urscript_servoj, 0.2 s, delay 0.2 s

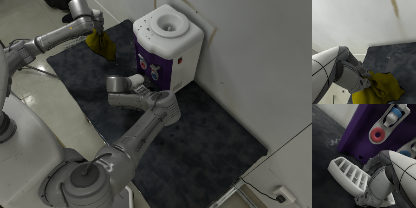R joints 74 8 -109 83 27 -78 126, 627 114 26, 17 -3 -98, 97 -15 17, 52, tips 13 14 134, 24 82 135, 7 83 136, -11 84 132. L joints 33 50 -23 111 28 -98 64, 662 399 239, 0 0 -100, -86 -50 0, 2, tips 17 -39 135, 26 -53 136, 8 -61 137, -12 -52 131. Torso joints 758. Base. Camera 100 -424 1088, 41 32 -85, 64 -77 1
servoj([1.2866, 0.1443, -1.8952, 1.4527, 0.4689, -1.3649, 2.2034]) # right
rq_move(127) # right
set_thumb([0.013, 0.014, 0.134]) # right
set_index([0.024, 0.082, 0.135]) # right
set_middle([0.007, 0.083, 0.136]) # right
set_ring([-0.011, 0.084, 0.132]) # right
servoj([0.5745, 0.8676, -0.4033, 1.9306, 0.4808, -1.7175, 1.1152]) # left
rq_move(250) # left
set_thumb([0.017, -0.039, 0.135]) # left
set_index([0.026, -0.053, 0.136]) # left
set_middle([0.008, -0.061, 0.137]) # left
set_ring([-0.012, -0.052, 0.131]) # left
set_torso([0.758])
set_base([0.000, 0.000, 0.0000])

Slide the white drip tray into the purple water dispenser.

servoj([1.2852, 0.1430, -1.8957, 1.4490, 0.4674, -1.3631, 2.2033]) # right
rq_move(121) # right
set_thumb([0.013, 0.013, 0.134]) # right
set_index([0.025, 0.083, 0.135]) # right
set_middle([0.007, 0.084, 0.136]) # right
set_ring([-0.011, 0.085, 0.132]) # right
servoj([0.5750, 0.8671, -0.4036, 1.9304, 0.4799, -1.7194, 1.1171]) # left
rq_move(254) # left
set_thumb([0.021, -0.076, 0.117]) # left
set_index([0.019, -0.032, 0.125]) # left
set_middle([0.006, -0.046, 0.130]) # left
set_ring([-0.012, -0.051, 0.131]) # left
set_base([0.000, 0.000, 0.0002])
